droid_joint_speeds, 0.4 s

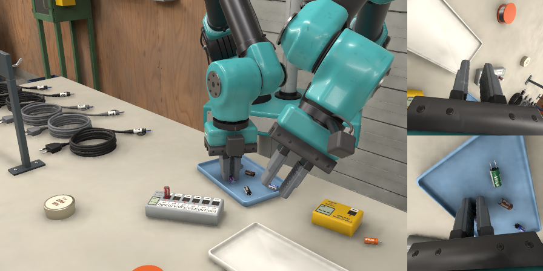R joints -25 52 98 -28 42 -163, 630 -2 18, 0 -1 -100, -51 86 -1, 9. L joints -8 53 62 7 43 11, 837 131 127, 36 -44 -82, 9 -86 50, 20. Camera 1389 225 435, -86 -32 -39, -35 94 -1

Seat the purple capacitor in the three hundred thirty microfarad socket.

[-0.03, -0.08, -0.03, 0.10, 0.09, -0.07, 1.00, 0.00, 0.00, 0.00, 0.00, 0.00, 0.00, 0.79]
